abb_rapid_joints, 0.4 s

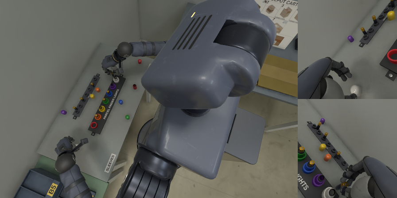R joints 18 36 -32 115 31 -70 17, 494 -162 982, 1 0 -100, 91 42 1, 4, tips 15 37 124, 25 55 125, 6 56 125, -9 40 58, -21 40 53. L joints 4 50 -23 110 36 -54 18, 474 291 927, 0 0 -100, -96 27 0, 36, tips 15 -21 125, 24 -72 126, 6 -73 126, -10 -40 66, -21 -39 60. Torso joints 855. Base. Camera 96 153 1777, 14 -31 -94, -90 -44 0
T_ROB_R: MoveAbsJ [18.0,36.3,-32.4,114.8,31.0,-70.4,17.1], vmax, fine, tool0;
T_ROB_R: g_MoveTo 3.9;
T_ROB_R: Set_thumb [15.5,36.7,124.0];
T_ROB_R: Set_index [24.6,55.2,125.5];
T_ROB_R: Set_middle [6.0,56.1,124.9];
T_ROB_R: Set_ring [-9.4,39.9,58.4];
T_ROB_R: Set_little [-21.0,39.8,53.1];
T_ROB_L: MoveAbsJ [3.7,50.4,-23.3,109.7,36.3,-53.5,17.9], vmax, fine, tool0;
T_ROB_L: g_MoveTo 36.2;
T_ROB_L: Set_thumb [15.2,-21.4,124.6];
T_ROB_L: Set_index [23.9,-72.5,125.5];
T_ROB_L: Set_middle [6.4,-72.9,125.6];
T_ROB_L: Set_ring [-9.8,-40.3,65.9];
T_ROB_L: Set_little [-21.2,-38.6,59.5];
Set_torso [855.0];
Set_base [0.0,0.0,0.0];

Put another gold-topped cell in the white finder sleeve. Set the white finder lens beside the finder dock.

T_ROB_R: MoveAbsJ [16.1,37.3,-32.1,115.4,30.8,-69.2,17.2], vmax, fine, tool0;
T_ROB_R: g_MoveTo 0.0;
T_ROB_R: Set_thumb [16.9,49.4,119.9];
T_ROB_R: Set_index [22.8,48.5,123.1];
T_ROB_R: Set_middle [6.3,50.4,122.2];
T_ROB_R: Set_ring [-10.4,41.6,56.7];
T_ROB_R: Set_little [-20.9,40.6,52.0];
T_ROB_L: MoveAbsJ [2.9,50.3,-23.3,107.8,36.3,-51.4,17.2], vmax, fine, tool0;
T_ROB_L: g_MoveTo 36.3;
T_ROB_L: Set_thumb [15.3,-20.7,125.0];
T_ROB_L: Set_index [23.8,-73.0,125.5];
T_ROB_L: Set_ring [-9.9,-40.4,65.9];
T_ROB_L: Set_little [-20.9,-38.7,59.6];
